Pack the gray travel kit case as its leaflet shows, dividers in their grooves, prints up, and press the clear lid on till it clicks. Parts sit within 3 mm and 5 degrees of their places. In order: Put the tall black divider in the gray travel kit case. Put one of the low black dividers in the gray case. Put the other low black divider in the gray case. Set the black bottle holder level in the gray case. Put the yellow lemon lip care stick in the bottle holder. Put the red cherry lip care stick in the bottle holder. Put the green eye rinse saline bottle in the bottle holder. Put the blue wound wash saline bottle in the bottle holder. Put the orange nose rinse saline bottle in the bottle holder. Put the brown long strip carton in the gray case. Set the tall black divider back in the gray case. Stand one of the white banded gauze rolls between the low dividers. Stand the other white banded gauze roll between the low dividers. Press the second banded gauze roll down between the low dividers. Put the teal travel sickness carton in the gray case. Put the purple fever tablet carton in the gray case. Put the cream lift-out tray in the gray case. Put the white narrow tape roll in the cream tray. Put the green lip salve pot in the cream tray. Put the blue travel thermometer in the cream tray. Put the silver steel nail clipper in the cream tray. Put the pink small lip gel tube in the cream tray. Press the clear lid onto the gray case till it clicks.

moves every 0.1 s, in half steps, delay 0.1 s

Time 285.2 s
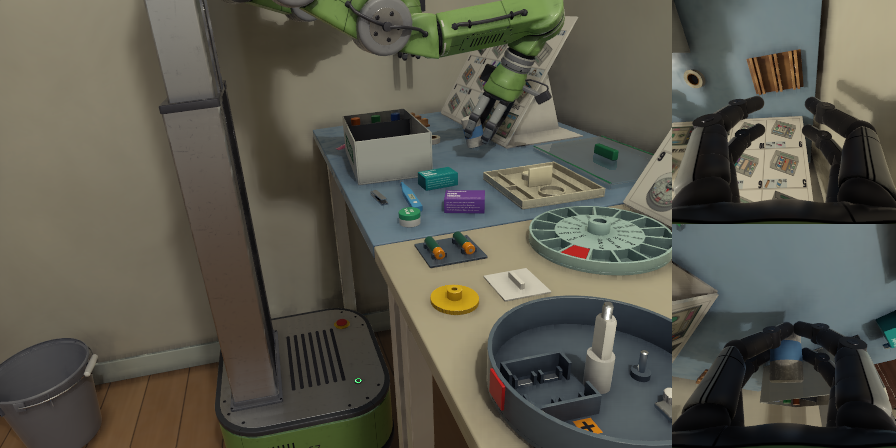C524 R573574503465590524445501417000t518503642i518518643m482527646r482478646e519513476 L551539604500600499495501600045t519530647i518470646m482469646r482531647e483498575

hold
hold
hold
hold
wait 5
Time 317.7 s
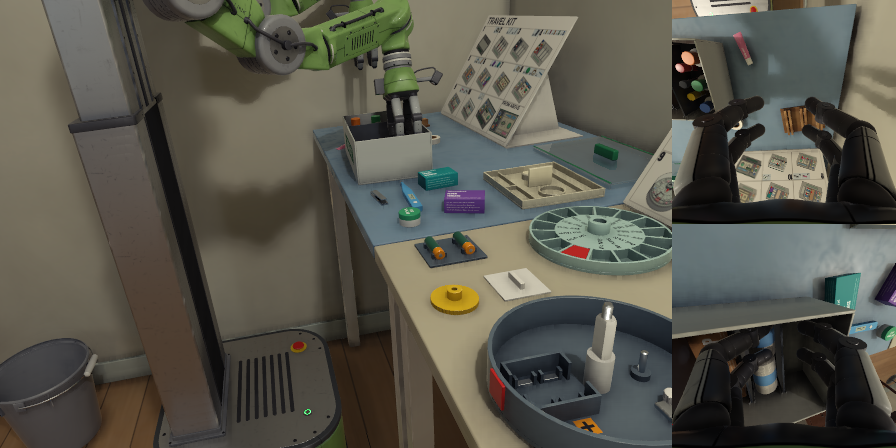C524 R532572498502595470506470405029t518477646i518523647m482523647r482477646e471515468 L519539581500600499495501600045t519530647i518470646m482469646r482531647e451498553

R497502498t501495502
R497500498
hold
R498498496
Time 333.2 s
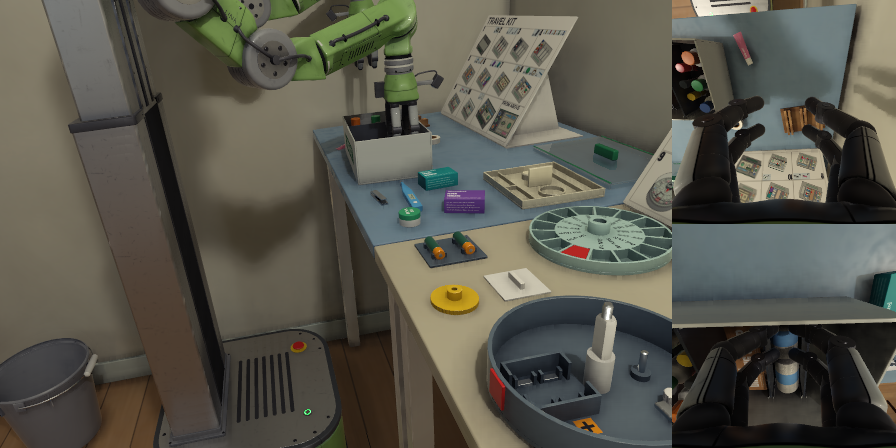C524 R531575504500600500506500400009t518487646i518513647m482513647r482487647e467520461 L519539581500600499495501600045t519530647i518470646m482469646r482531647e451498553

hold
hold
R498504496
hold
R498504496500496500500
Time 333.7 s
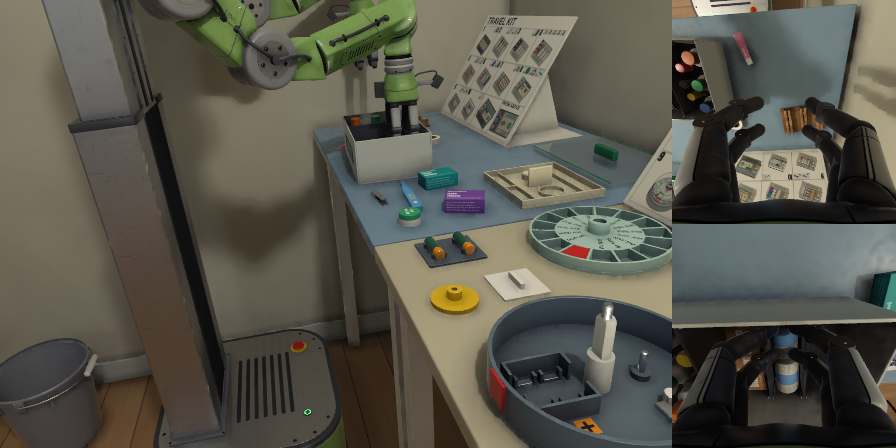C524 R531575504500600500506500400010t518487646i518513647m482513647r482487647e467520461 L519539581500600499495501600045t519530647i518470646m482469646r482531647e451498553

R498504496500494500500
R499504494498492499500
R497504493498492499500
R496504495500492500500
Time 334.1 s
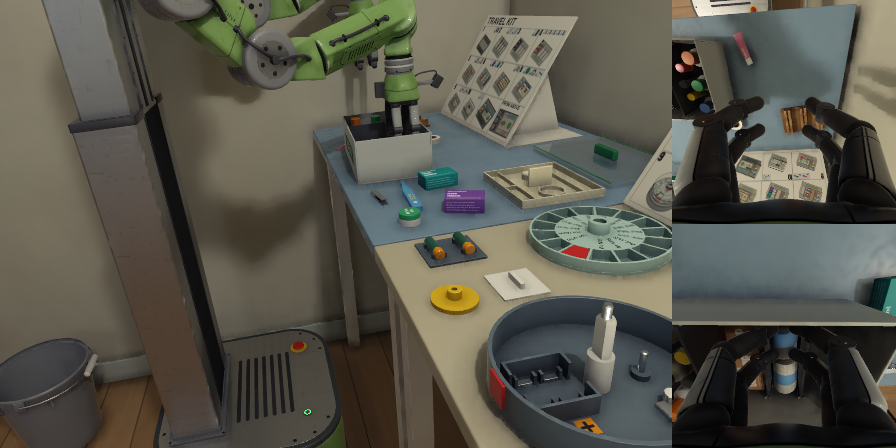C524 R531575504500600500510500401010t518487646i518513647m482513647r482486647e467520461 L519539581500600499495501600045t519530647i518470646m482469646r482531647e451498553

R496504495500492500500r500502500
R497504493498492499500
R497504493497492501500r500503500
hold
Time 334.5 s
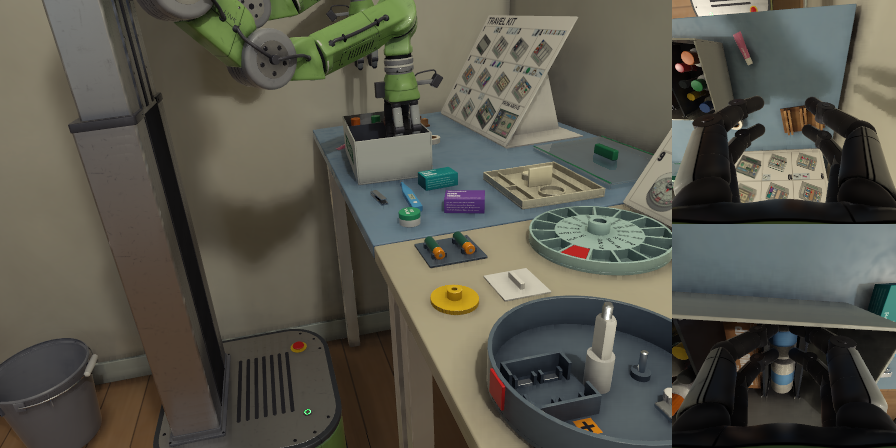C524 R531574504500600500516500401010t518487647i518513647m482513647r482486647e466520461 L519539581500600499495501600045t519530647i518470646m482469646r482531647e451498553

hold
hold
hold
hold
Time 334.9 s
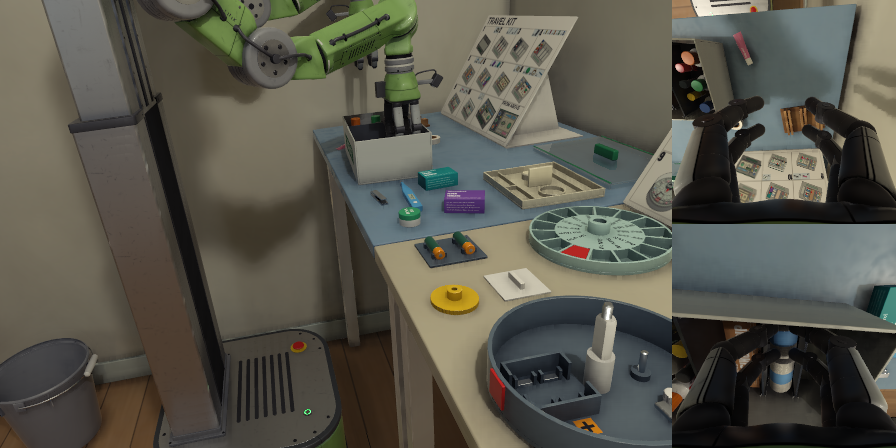C524 R531574504500600500517500401010t518487647i518513647m482513647r482488646e467519461 L519539581500600499495501600045t519530647i518470646m482469646r482531647e451498553

hold
hold
R496506495500502500500
R497506493500506500500i500499499r500500501
R497506493498508499500
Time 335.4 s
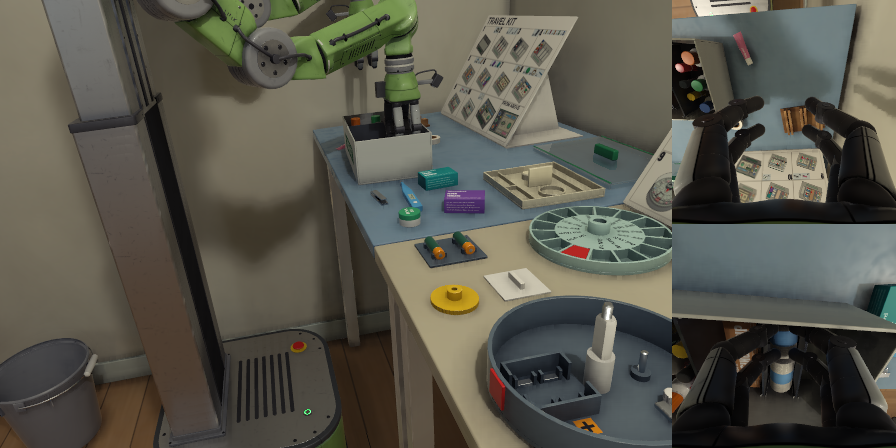C524 R531574504499600501516501401010t518487647i518513647m482513647r482488646e467519461 L519539581500600499495501600045t519530647i518470646m482469646r482531647e451498553

R497506493498508499500r500499501
R498506496498508499500i500501500
R498506496498508499500r500498501
R499506494498508499500
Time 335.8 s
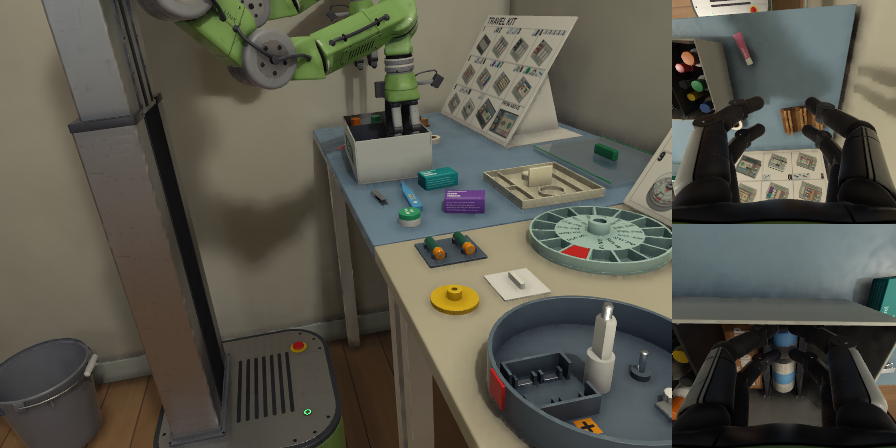C524 R531574504500600500509500400009t518487647i518513646m482513647r482488646e467520461 L519539581500600499495501600045t519530647i518470646m482469646r482531647e451498553

R497506493500508500500r500498501
R497506493500508500500
R499506494498506499500
R499506494498504499500
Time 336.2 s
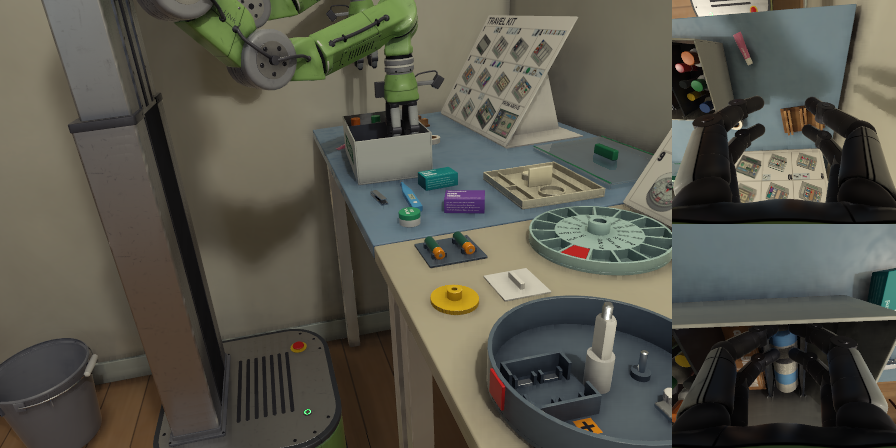C524 R531574503500600501504501400010t518487647i518513646m482513647r482487646e467520461 L519539581500600499495501600045t519530647i518470646m482469646r482531647e451498553

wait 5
Rt500501500
Rr500500501
hold
Rt501501500
hold
R499504494t501502500
R499502494
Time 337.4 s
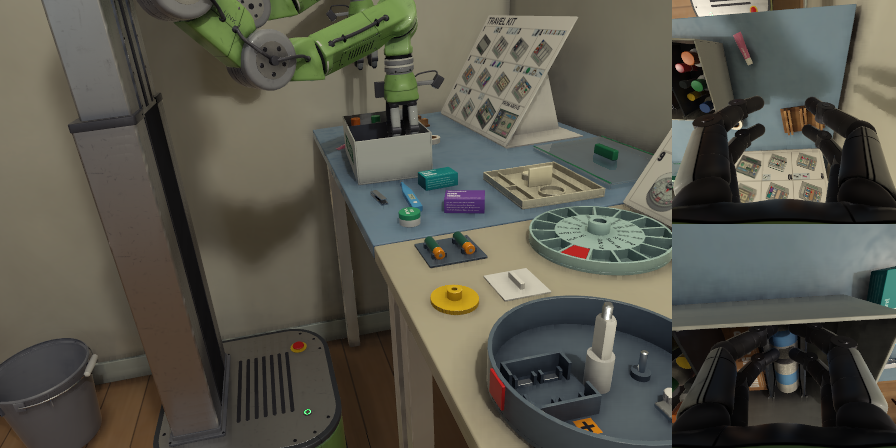C524 R531574503500600501503501400010t519487647i518513646m482513647r482487647e466520461 L519539581500600499495501600045t519530647i518470646m482469646r482531647e451498553

R498502496498498499500
R498500496t500500499
R498498496499498502500
R497498498499498502500t499499500r500501499
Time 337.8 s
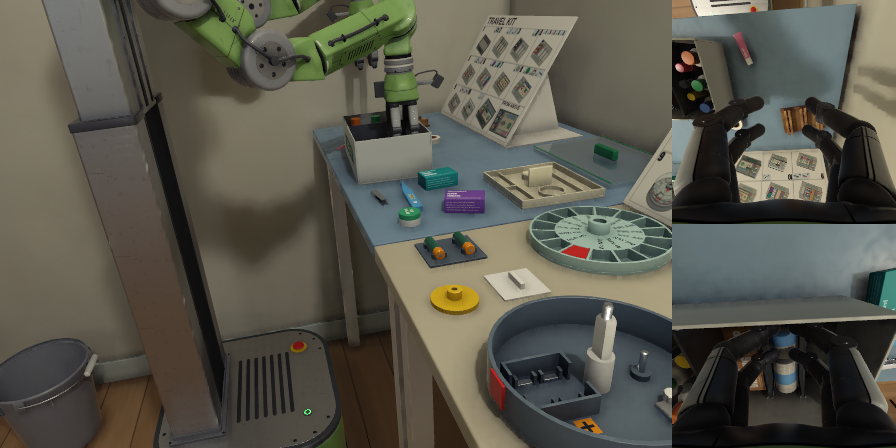C524 R531574503501600500504500400009t519488646i518513646m482513647r482486647e466520461 L519539581500600499495501600045t519530647i518470646m482469646r482531647e451498553

R498494499500496500500
hold
R498496499
hold
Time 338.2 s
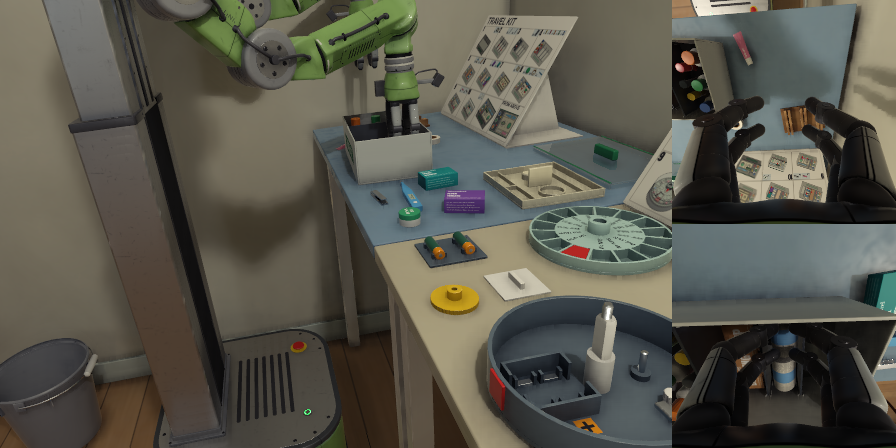C524 R531574503500600500506500400010t518487646i518513646m482513647r482488647e466520461 L519539581500600499495501600045t519530647i518470646m482469646r482531647e451498553

R498498499
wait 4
R498502496
R498506496
R499506497
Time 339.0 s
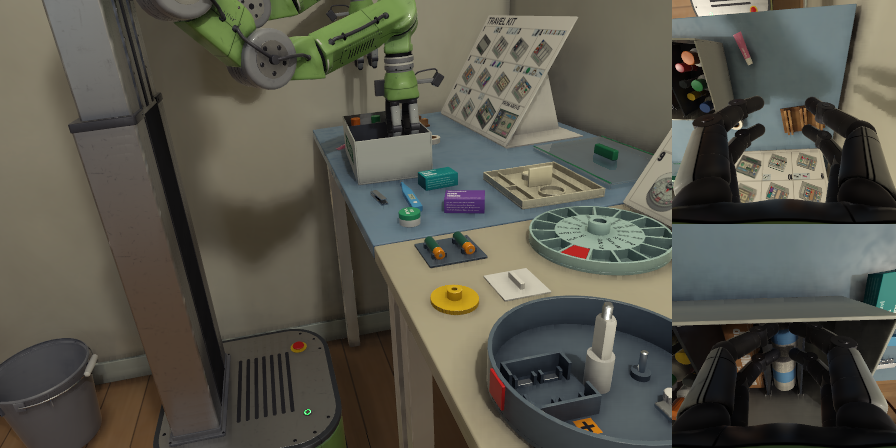C524 R531574503500600500506500400010t518487646i518513646m482513647r482488646e466520461 L519539581500600499495501600045t519530647i518470646m482469646r482531647e451498553

R498506499
hold
hold
Rr500499500
Rt500499500
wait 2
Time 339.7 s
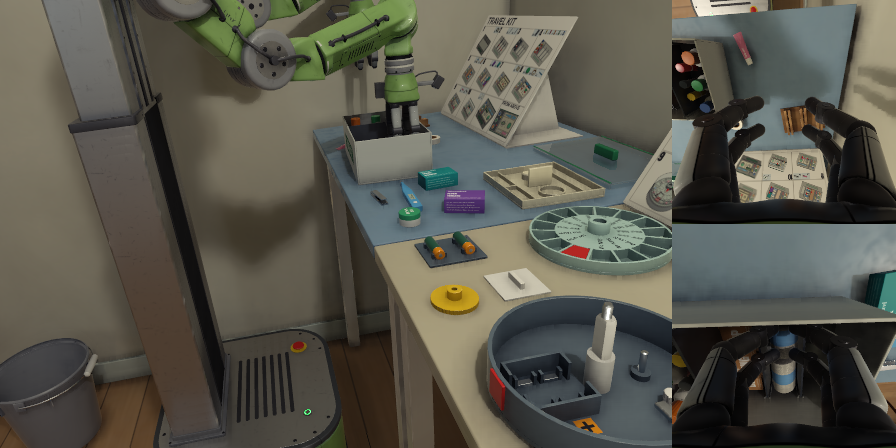C524 R531575503500600500506500400010t518487646i518513646m482513646r482487646e466520461 L519539581500600499495501600045t519530647i518470646m482469646r482531647e451498553

R498502499500504500500
R498502499500508500500i500500501
R497502498500508500500
R497502498500508500500t501500501
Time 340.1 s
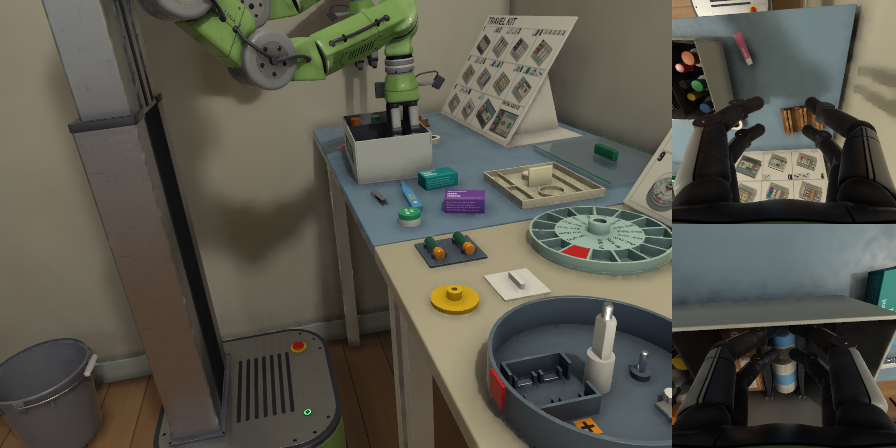C524 R531575503500600500502500400010t518487646i518512646m482513647r482487646e467520461 L519539581500600499495501600045t519530647i518470646m482469646r482531647e451498553

R497504498500506500500
hold
Rt500501500
Ri500502500
hold
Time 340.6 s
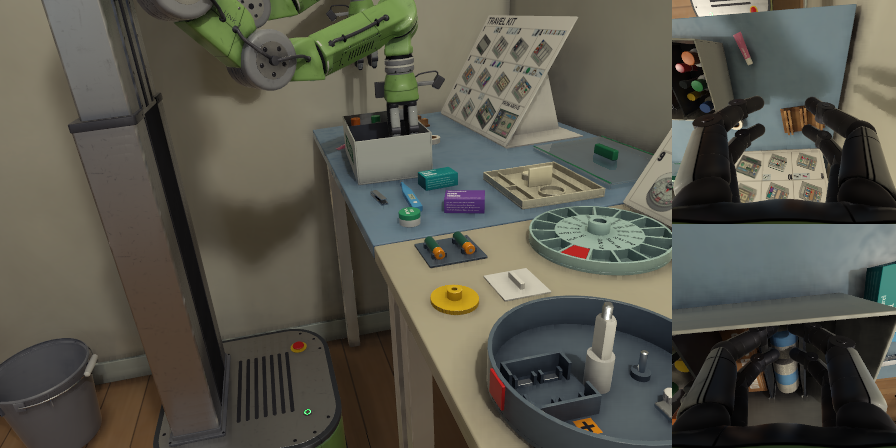C524 R531574503500600500499500400009t519487647i518512646m482514647r482487646e466520461 L519539581500600499495501600045t519530647i518470646m482469646r482531647e451498553

Rt500501499m500498500
R497504498i500502501
R497504498500504500500
R498504499500508500500
R497504501500508500500i500503501
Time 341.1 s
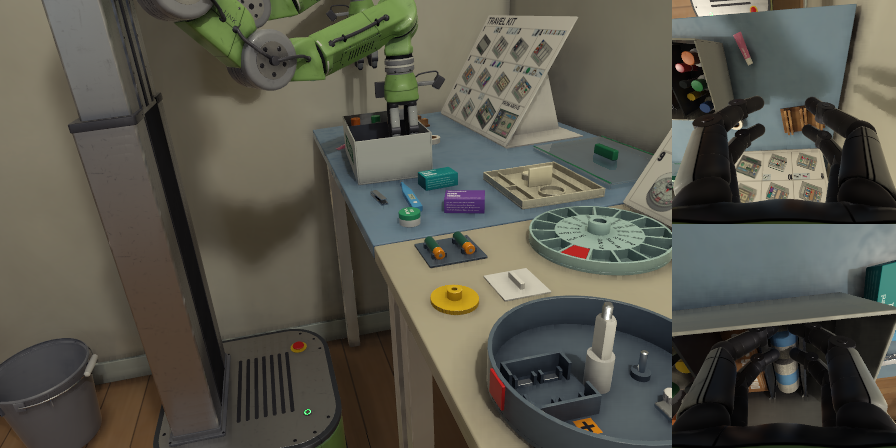C524 R531574503500600500497500400009t519487647i518512646m482514647r482487646e466520461 L519539581500600499495501600045t519530647i518470646m482469646r482531647e451498553

R496504500500510500500m500497499
R496504500500510500500
R496506500500508500500m500496499
hold
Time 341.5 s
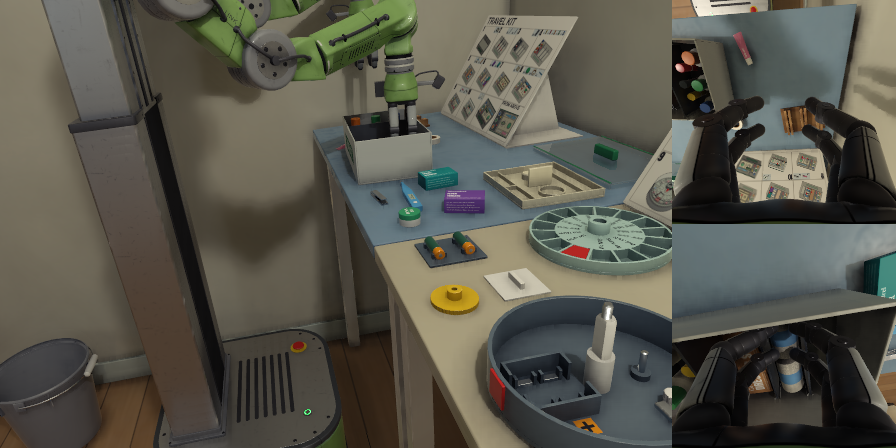C524 R531574503500600499491499400011t519486647i518513647m482514647r482487646e467520461 L519539581500600499495501600045t519530647i518470646m482469646r482531647e451498553

R497506498
R497506498502502501500t499502500
hold
hold
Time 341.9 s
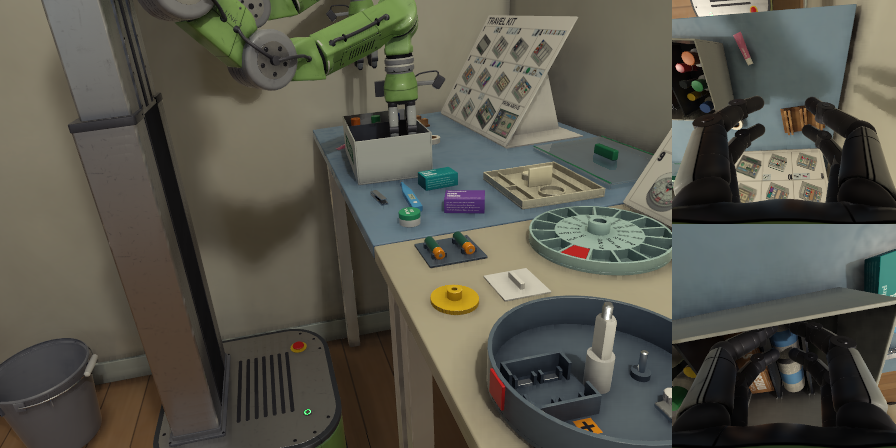C524 R531574503500600500490500401011t518486647i518514647m482513646r482487646e467520461 L519539581500600499495501600045t519530647i518470646m482469646r482531647e451498553

Ri500501500
Rt500503499m500498500
hold
hold
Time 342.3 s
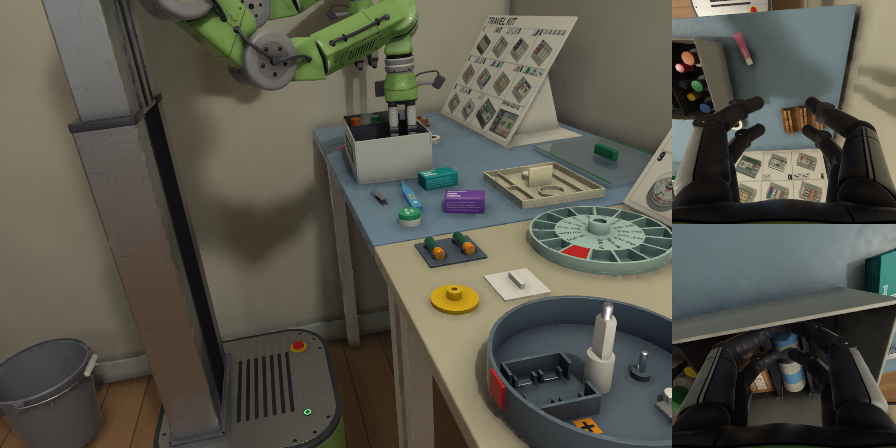C524 R531574503500600500490500401011t518487647i518514647m482512646r482487646e467520461 L519539581500600499495501600045t519530647i518470646m482469646r482531647e451498553

R497504498500500500500
R497504498500498500500i500500499
R497502498500496500500i500499500
Rt501502499
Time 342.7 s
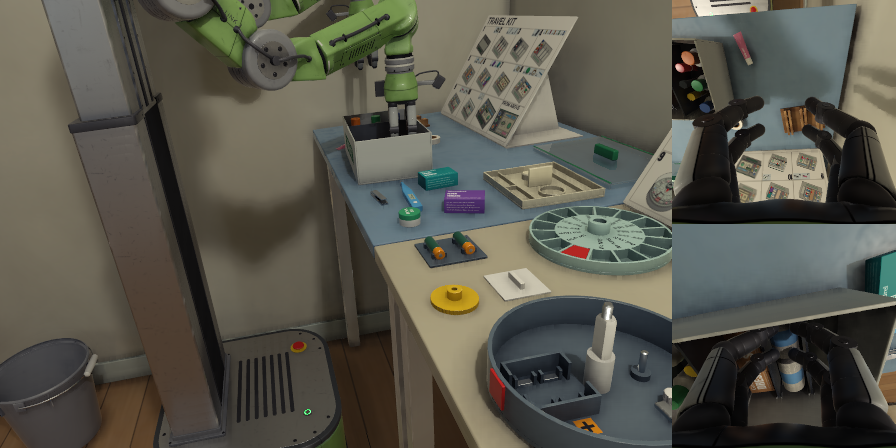C524 R531574503500600500491500400010t518488647i518514646m482512646r482487646e467520461 L519539581500600499495501600045t519530647i518470646m482469646r482531647e451498553

R497500498500496500500m500499500
R497498498500494500500
R497496498500492500500t500499500m500500501
R498492499500488500500m500501501
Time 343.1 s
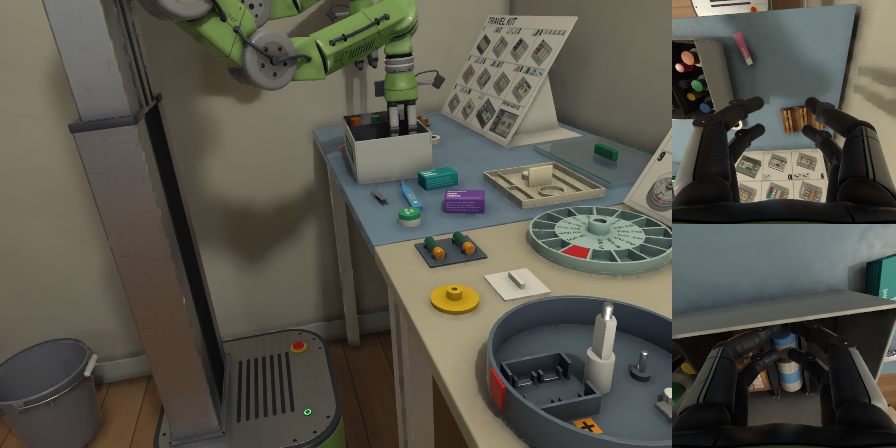C524 R531574503500600500495500400008t519489646i518513647m482511646r482487646e467520461 L519539581500600499495501600045t519530647i518470646m482469646r482531647e451498553

R498490499500484500500m500501500
R498490499500484500500t500499501
R498494499500490500500
Rm500501500
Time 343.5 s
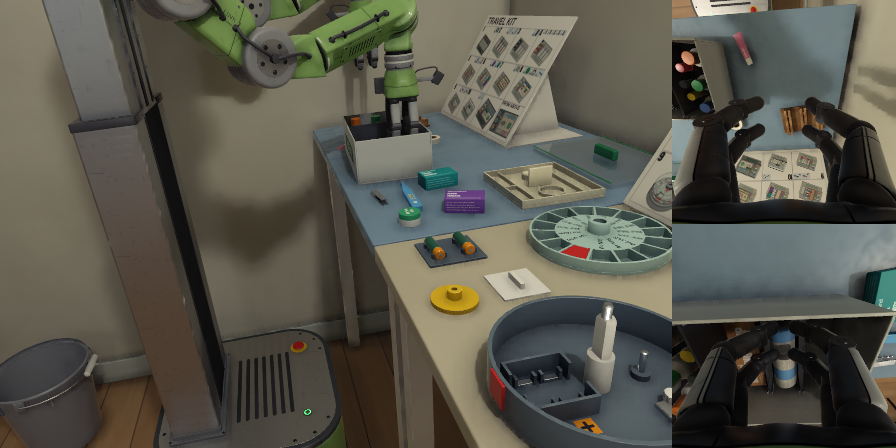C524 R531572503499600500505500400010t519487647i518513647m482512647r482487646e467519461 L519539581500600499495501600045t519530647i518470646m482469646r482531647e451498553

hold
hold
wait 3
R498478499t500495500i500505500m500505500r500495500
R497456498t500490500i500510500m500510500r500490500
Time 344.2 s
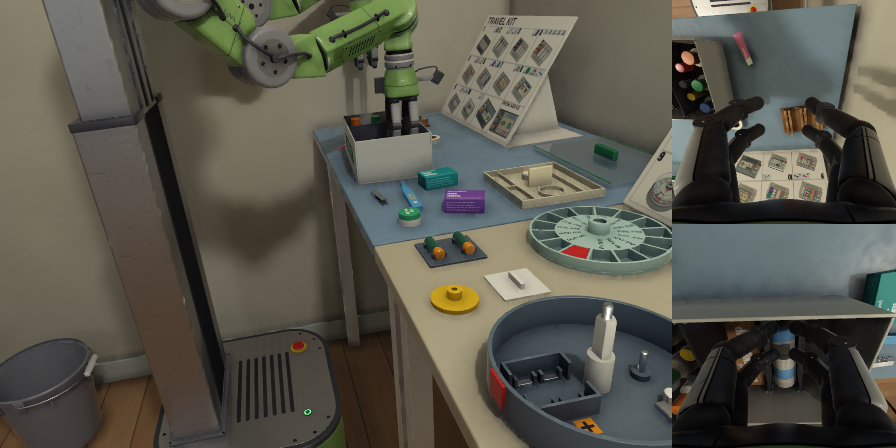C524 R530572503499600500506500400010t519487647i518513647m482513647r482486646e467519461 L519539581500600499495501600045t519530647i518470646m482469646r482531647e451498553

R492446497r500491500
R488446497
R477450495
R469456492
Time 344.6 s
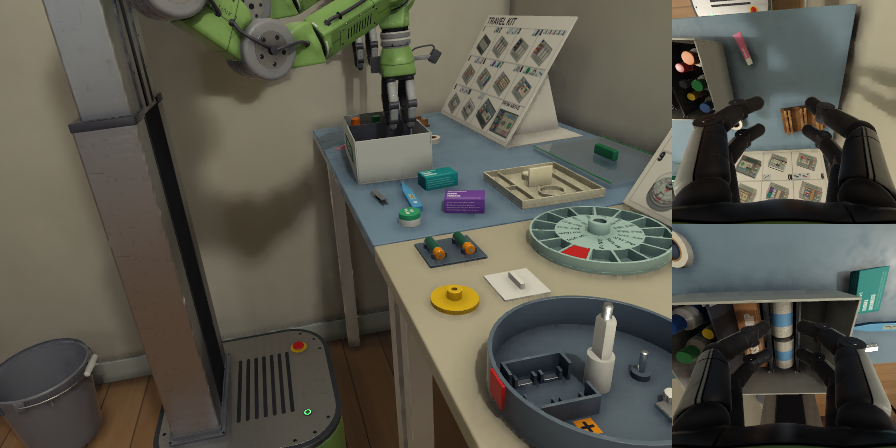C524 R529560503500600500506500400029t519477647i518523647m482522647r482477646e467516461 L519539581500600499495501600045t519530647i518470646m482469646r482531647e451498553

R471466493
R479476496
R489488498
hold
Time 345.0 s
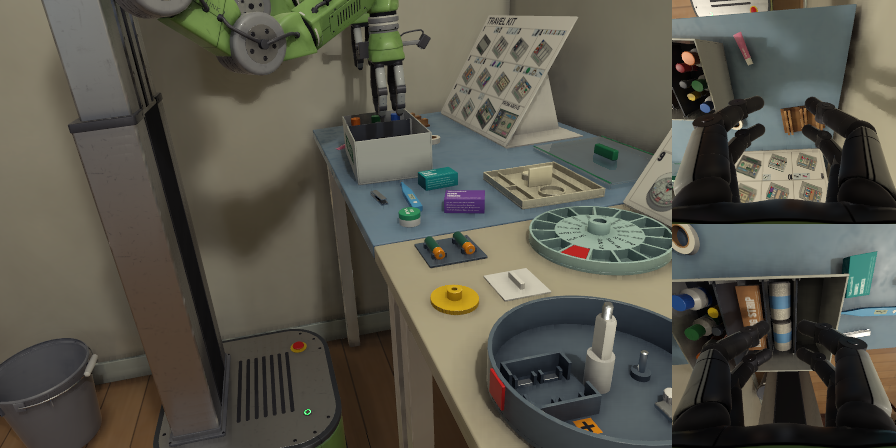C524 R524554502500600500506500400030t519477647i518523647m482523647r482477646e463513459 L519539581500600499495501600045t519530647i518470646m482469646r482531647e451498553

R498498499500500500500
R498498499
hold
hold
hold
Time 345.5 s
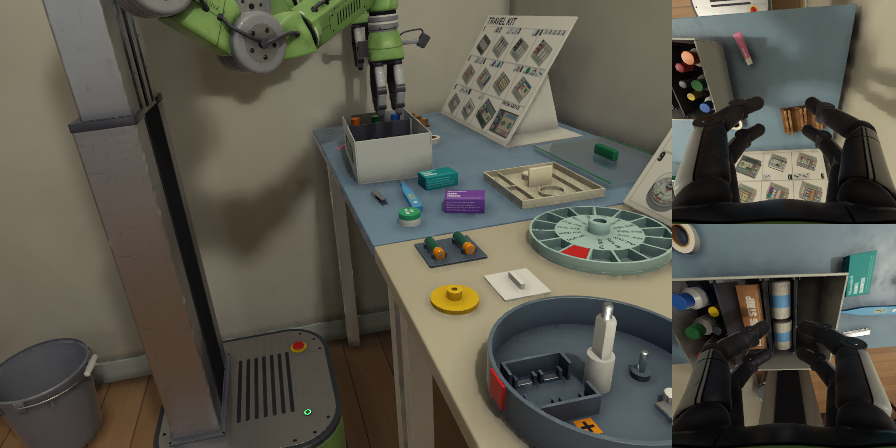C524 R524554502500600500506500400030t519477647i518523647m482523647r482477646e463513459 L519539581500600499495501600045t519530647i518470646m482469646r482531647e451498553

R504500486500516500500t500495500i500505500m500505500r500495500
R512500474498534499500t500489500i500510500m500511500r500490500
R517500466498546499500t500485500i500515500m500516500r500485500
R521498459501554498500t500483500i500518500m500518500r500483500
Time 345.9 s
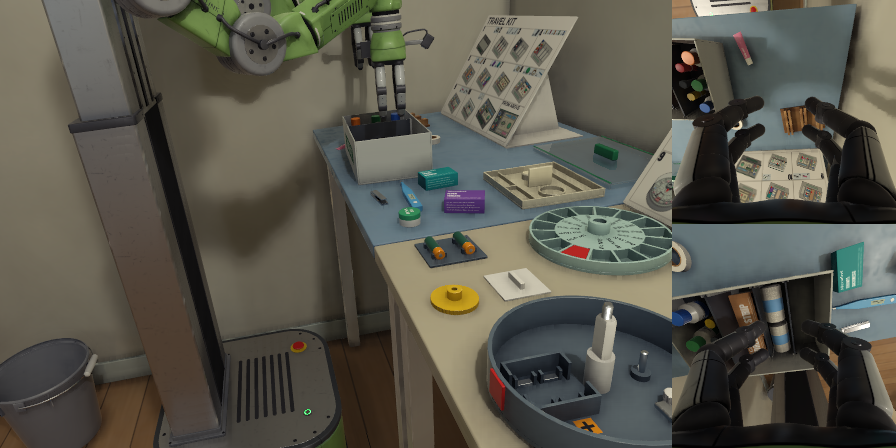C524 R525554498500600500489500401044t519470647i518529647m482529647r482471647e463513459 L519539581500600499495501600045t519530647i518470646m482469646r482531647e451498553

R523498453501556498500t500485500i500516500m500516500r500484500e504500490
R524500451500556500500e508498491
R524500451498554499500e510502492
R524498451498554499500e510502492
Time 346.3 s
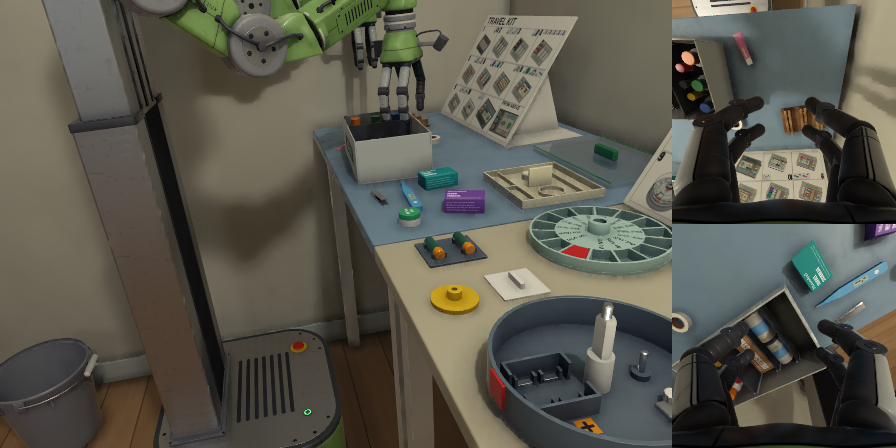C524 R531554489500600500450500414077t519453647i518546647m482547647r482454647e464514457 L519539581500600499495501600045t519530647i518470646m482469646r482531647e451498553

R524498451498554499500e510496492
R525502450498556499500e510498492
R524512451498556499500
R522526455500554500500
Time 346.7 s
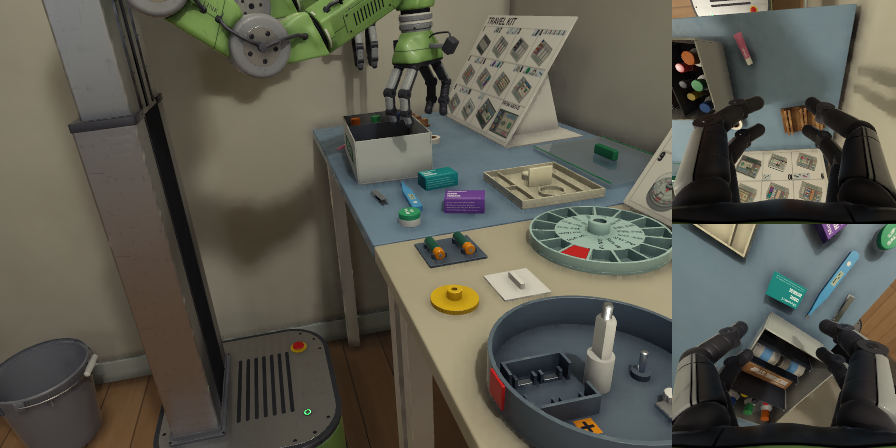C524 R537554478500600499419500442079t519452647i518547647m482548647r482453647e466514455 L519539581500600499495501600045t519530647i518470646m482469646r482531647e451498553

R520544461498550499500
R517558466498546499500
R511550476499534497500
R505534484499520497500
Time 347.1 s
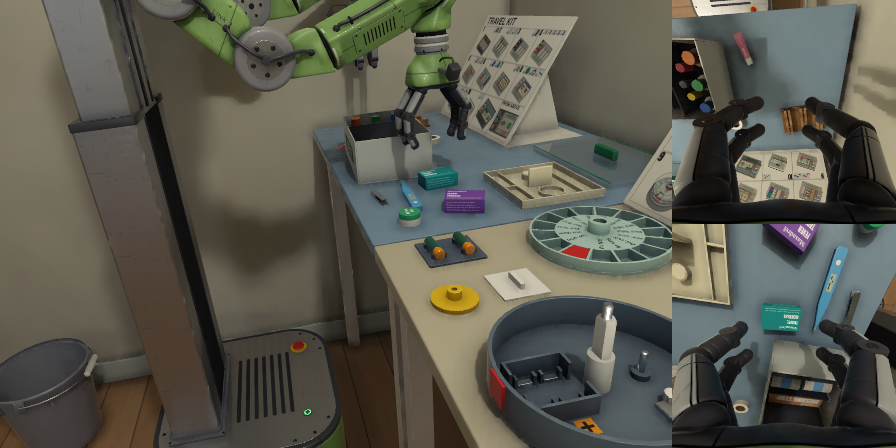C524 R541565470500600499403499475079t519452647i518547647m482548647r482453647e468519453 L519539581500600499495501600045t519530647i518470646m482469646r482531647e451498553

R500516493
R498504496500502500500
R498498499
hold
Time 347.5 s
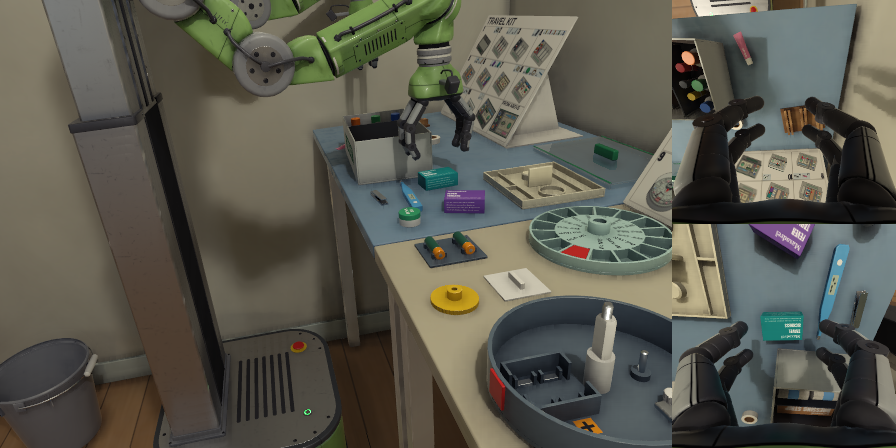C524 R542568468500600499402500481079t519452647i518547647m482548647r482453647e468521453 L519539581500600499495501600045t519530647i518470646m482469646r482531647e451498553

hold
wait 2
R497520501
R498540503501502498500
R497548505
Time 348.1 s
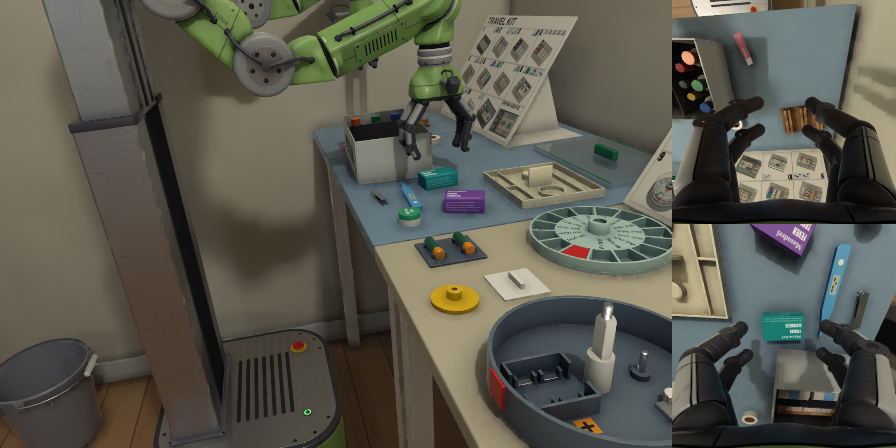C524 R542569469500600498402500480079t519452647i518547647m482548647r482453647e468521453 L519539581500600499495501600045t519530647i518470646m482469646r482531647e451498553

R500544504500502500500
R499536502
R498526499
hold
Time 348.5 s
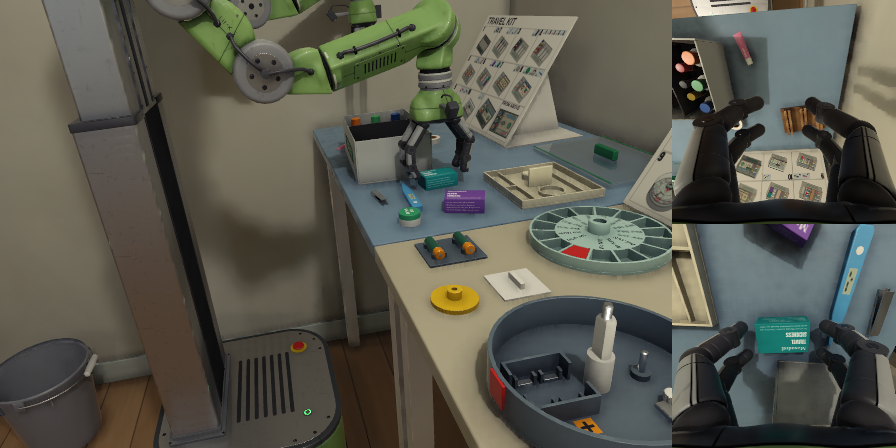C524 R542579470500600499402499482079t519452647i518547647m482548647r482453647e467523453 L519539581500600499495501600045t519530647i518470646m482469646r482531647e451498553

R498502499
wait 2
Rt500503500i500498500m500498500r500503500
Rt500505500i500496500m500496500r500505500
Rr500505500
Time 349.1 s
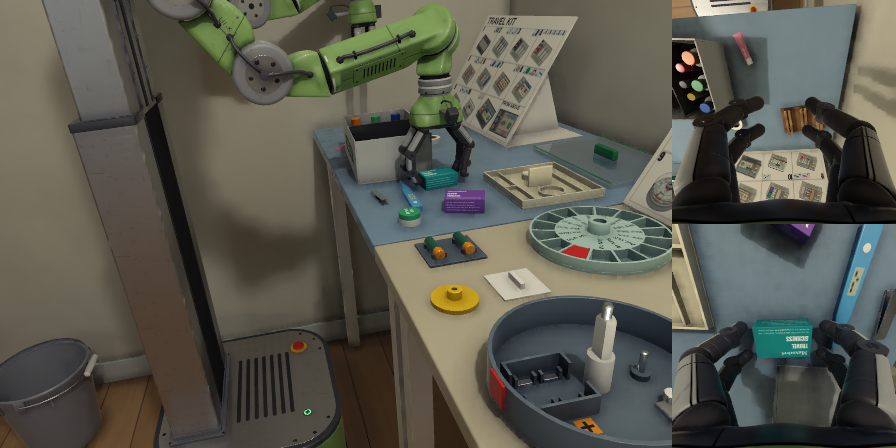C524 R542581470500600499402500482078t519453647i518547647m482548647r482453647e467524453 L519539581500600499495501600045t519530647i518470646m482469646r482531647e451498553

Rt500503500i500496500m500496500r500505500
Rt500504500i500495500m500495500r500505500
Rr500505500
Rt500504500i500495500m500495500r500505500
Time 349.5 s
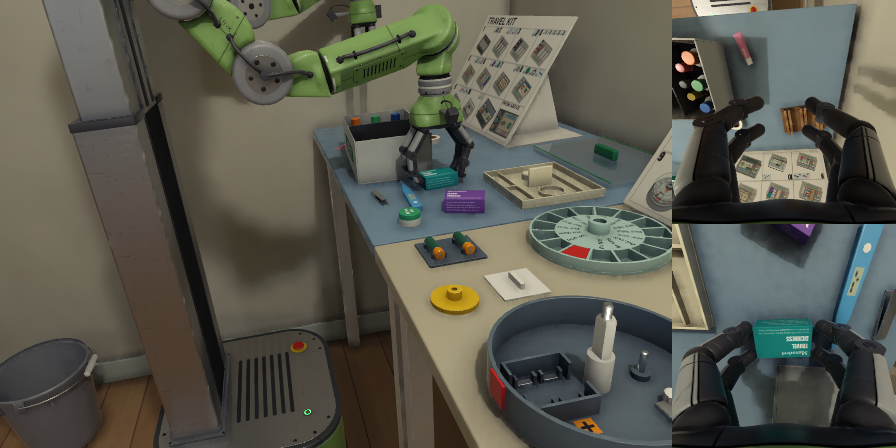C524 R542581470500600499402500482068t519458647i518542647m482543647r482459647e467524453 L519539581500600499495501600045t519530647i518470646m482469646r482531647e451498553

Rt500505500i500495500m500495500r500505500
Rt500501500i500499500m500499500r500501500
Rt500504499i500494499m500494499r500506499
Rt500507498i500488498m500488498r500512498
Rt500510498i500485498m500485498r500515498
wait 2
R496474502499500497500i500487498
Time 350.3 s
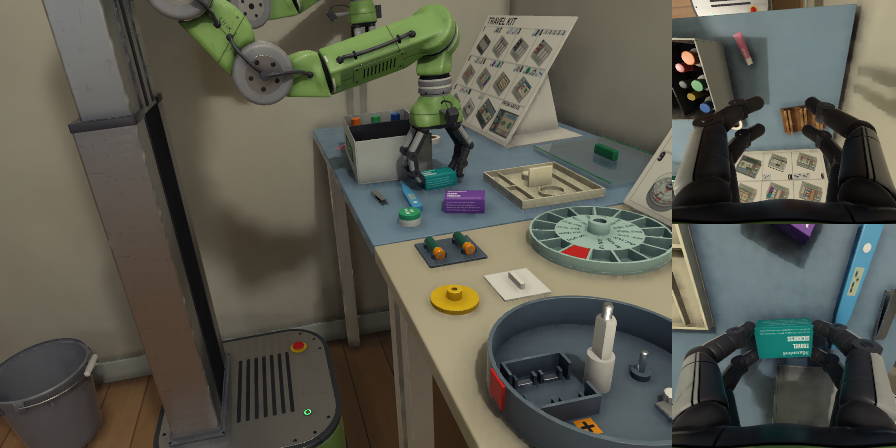C524 R542581470500600499402500482060t519462646i518538647m482539647r482463646e467524453 L519539581500600499495501600045t519530647i518470646m482469646r482531647e451498553

R492446505500502496500
R489424510502502494500
R487412513502502494500
R485404516502502494500
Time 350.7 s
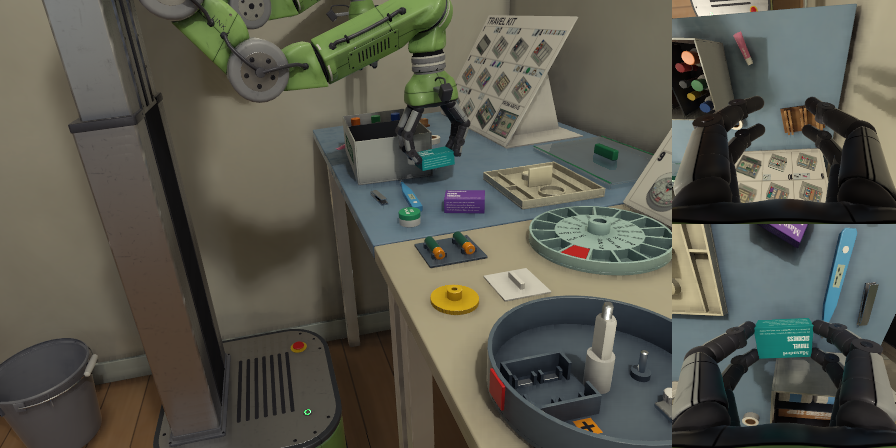C524 R541571471503600499402503483060t519462646i518538647m482539647r482462646e465523452 L519539581500600499495501600045t519530647i518470646m482469646r482531647e451498553

R482408521502504489500
R472426537502508478500
R459452550504510467500
R452484557505512463500
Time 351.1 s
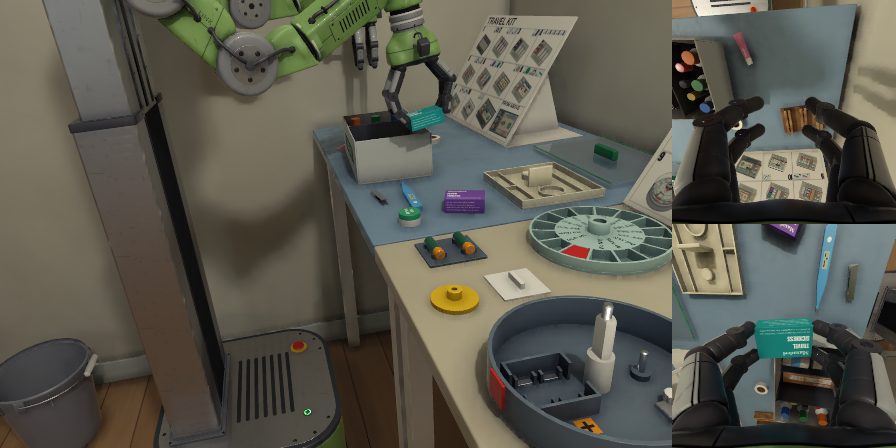C524 R536551478518598500402518488060t519462646i518538647m482539647r482462646e461520453 L519539581500600499495501600045t519530647i518470646m482469646r482531647e451498553

R452508557505512463500
R464518546504508472500
R477516528504504483500
R490512512503502492500
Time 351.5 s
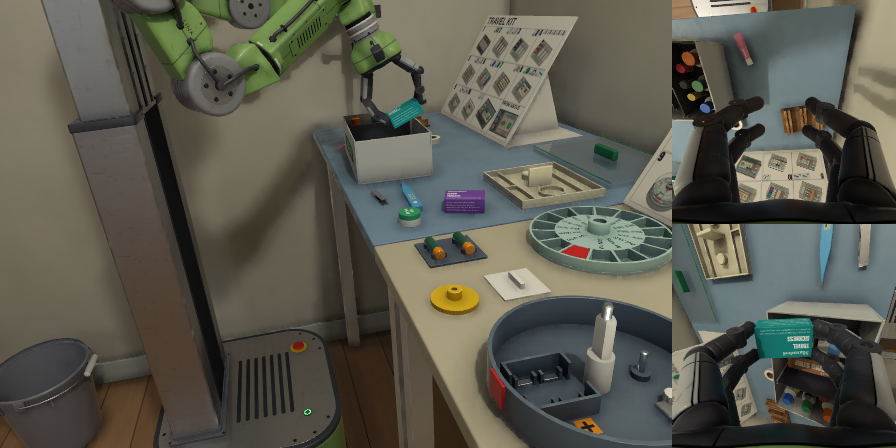C524 R529551488540592501408539495060t519462646i518538647m482539647r482463646e446526447 L519539581500600499495501600045t519530647i518470646m482469646r482531647e451498553

hold
hold
R497498498
hold
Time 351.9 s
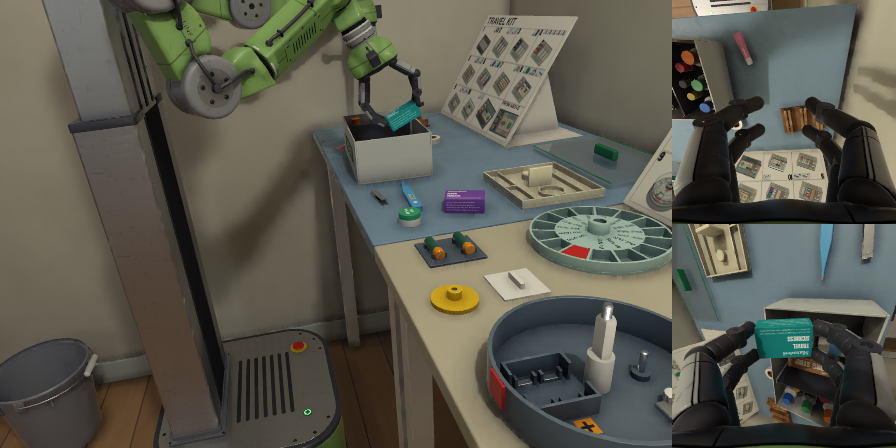C524 R528553489543590501410543496060t519462646i518538647m482539647r482463646e444526446 L519539581500600499495501600045t519530647i518470646m482469646r482531647e451498553

hold
hold
hold
R498516499
R498534499
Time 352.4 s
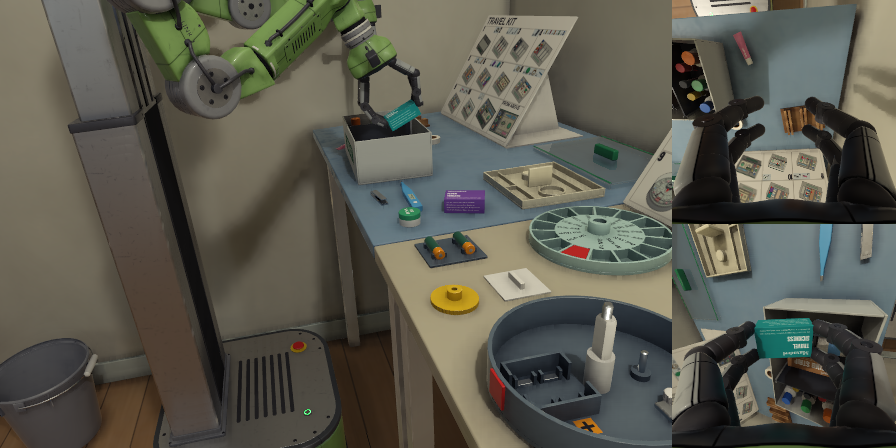C524 R528553489543590501410543496060t519462646i518538647m482539647r482463646e444526446 L519539581500600499495501600045t519530647i518470646m482469646r482531647e451498553

R497540501
R497538501
R498538499
R500540500500498500500
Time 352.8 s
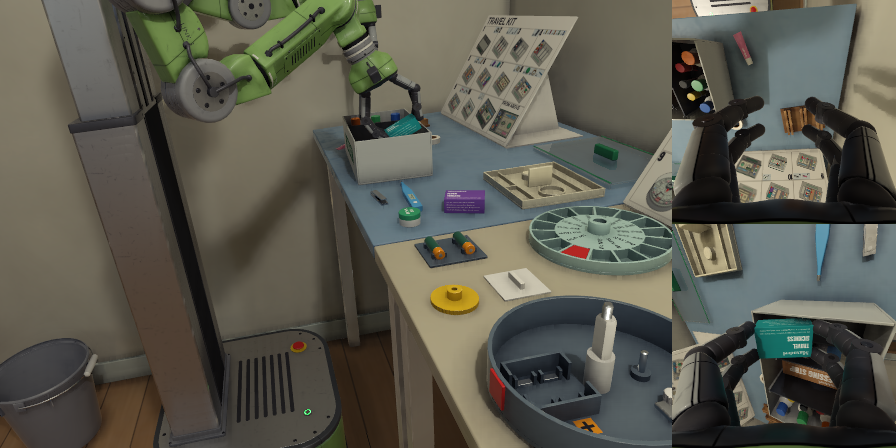C524 R528561490542591501410542496060t519462646i518538647m482539647r482463646e442527445 L519539581500600499495501600045t519530647i518470646m482469646r482531647e451498553

R500540500
R498538499
R498538499
R498536499
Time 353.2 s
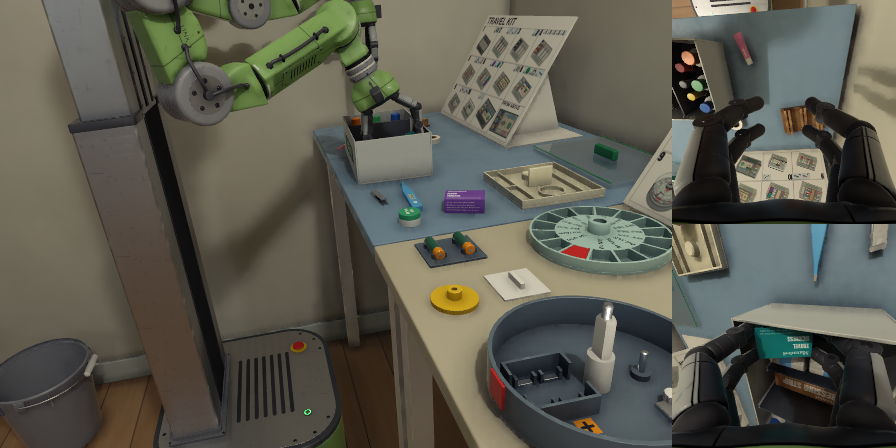C524 R528570490542591501409542495060t519462646i518538647m482539647r482463646e441528443 L519539581500600499495501600045t519530647i518470646m482469646r482531647e451498553

R497530501
R496522500
R497510501
hold
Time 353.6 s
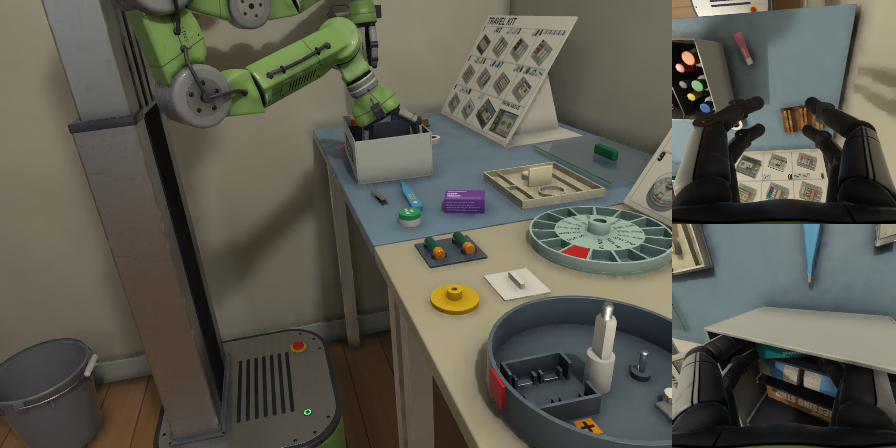C524 R528577490542591501409542495060t519462646i518538647m482539647r482462646e440529443 L519539581500600499495501600045t519530647i518470646m482469646r482531647e451498553

hold
R498500499t500506500i500490499m500490499r500511499
Rt500502500i500497500m500497500r500504500
R500500500500502500500t500499500i500501500m500501500r500499500
Rt500499500i500501500m500501500r500499500
